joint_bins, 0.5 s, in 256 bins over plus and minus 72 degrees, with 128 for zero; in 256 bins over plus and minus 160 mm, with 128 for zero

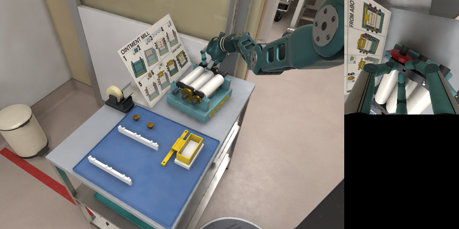R joints 21 42 36 63 -43 101, 695 -125 145, 37 14 -92, -85 -36 -40, 20, tips 0 -16 150, 16 9 150, -18 10 152. Torso joints 829. Base. Camera -151 412 825, 64 -27 -72, -39 -92 0

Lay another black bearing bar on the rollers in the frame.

128 125 136 123 126 134 65 128 128 128 132 131 129 126 129 128 128 128 128 128
